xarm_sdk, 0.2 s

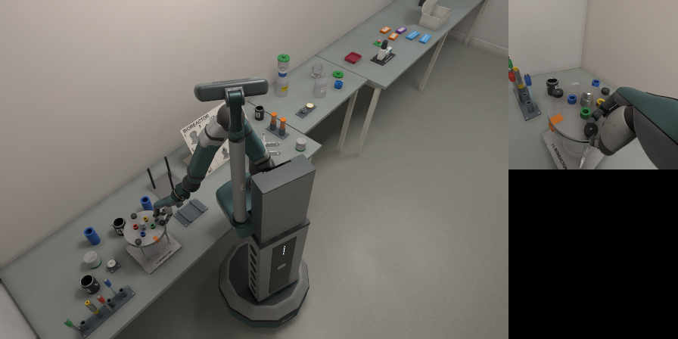R 126 459 205, -35 35 -87, 71 70 0, 3, tips 0 35 121, 17 62 126, 7 45 63. Base. Camera -773 521 1502, 56 -33 -76, -50 -87 0
arm.set_servo_cartesian([125.8, 458.5, 205.0, -179.9, -29.6, 134.3])
arm.set_gripper_position(24)
arm.move_thumb(0.1, 35.4, 120.7)
arm.move_index(17.1, 61.6, 126.2)
arm.move_middle(6.7, 44.6, 63.1)
base.move(0.0, 0.0, 0.0)

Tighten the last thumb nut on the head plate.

arm.set_servo_cartesian([127.1, 458.3, 204.4, -180.1, -29.8, 134.1])
arm.set_gripper_position(52)
arm.move_thumb(1.6, 31.8, 120.7)
arm.move_index(17.1, 64.8, 125.8)
arm.move_middle(6.6, 44.2, 63.4)
base.move(-0.1, 0.0, 0.0)
